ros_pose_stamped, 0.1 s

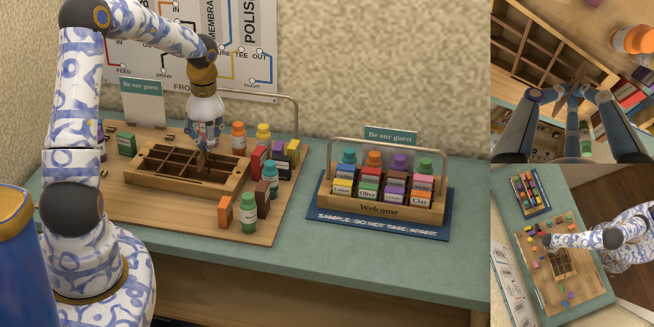R 529 -91 107, 0 0 -100, 0 -100 0, 1, tips 0 -12 146, 5 4 145, -6 4 145. Base. Camera -830 -599 1091, 78 24 -58, 27 -96 -3
pose: {position: {x: 0.5286, y: -0.0912, z: 0.1068}, orientation: {x: -1.000, y: -0.002, z: -0.001, w: 0.002}}
gripper: {position: 0.0008}
thumb: {thumb_x: 0.0000, thumb_y: -0.0120, thumb_z: 0.1459}
index: {index_x: 0.0046, index_y: 0.0041, index_z: 0.1453}
middle: {middle_x: -0.0057, middle_y: 0.0041, middle_z: 0.1445}
base: {forward: 0.0000, left: 0.0000, turn_left: 0.000}

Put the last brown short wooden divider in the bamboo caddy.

pose: {position: {x: 0.5295, y: -0.0969, z: 0.0965}, orientation: {x: -1.000, y: 0.024, z: -0.001, w: 0.002}}
gripper: {position: 0.0201}
thumb: {thumb_x: 0.0000, thumb_y: 0.0098, thumb_z: 0.1325}
index: {index_x: -0.0202, index_y: -0.0116, index_z: 0.1237}
middle: {middle_x: 0.0185, middle_y: -0.0104, middle_z: 0.1249}
